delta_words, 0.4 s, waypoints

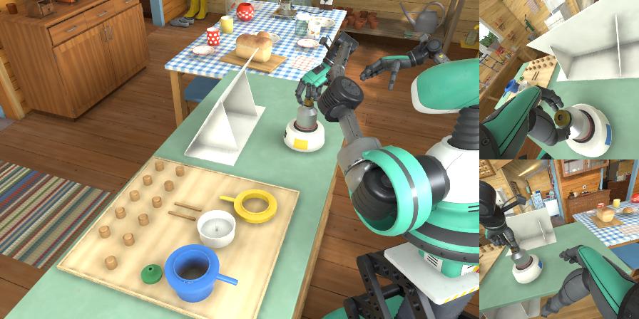R 507 657 1275, -57 65 -50, -68 -4 73, 96, tips 15 -12 123, 21 106 124, 4 106 125, -13 107 122, -28 104 102. L 244 676 1176, -1 100 0, 93 0 38, 40, tips 16 -19 125, 24 -75 125, 7 -74 125, -10 -40 66, -21 -39 59. Base. Camera 858, 0 63 78, 100 0 0

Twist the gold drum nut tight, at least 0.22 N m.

R up 1 near 1 tipright 1t500500500 L right 0 tipaway 0 close 19t500488500i500511500m500512500r500500500l500500500 B500500500
